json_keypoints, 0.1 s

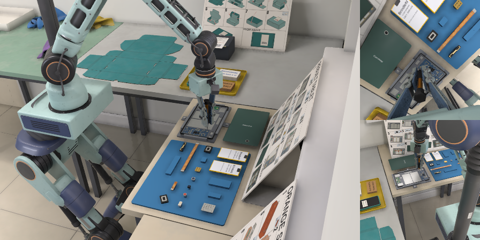R 492 119 843, -1 2 -100, -58 -82 -1, 11. Base. Camera 889 -959 1642, -35 75 -57, 93 37 -8
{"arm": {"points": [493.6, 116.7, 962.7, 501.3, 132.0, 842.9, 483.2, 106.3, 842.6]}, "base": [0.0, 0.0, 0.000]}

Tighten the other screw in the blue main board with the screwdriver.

{"arm": {"points": [490.0, 118.6, 967.2, 498.3, 129.8, 847.3, 483.1, 108.5, 847.2]}}
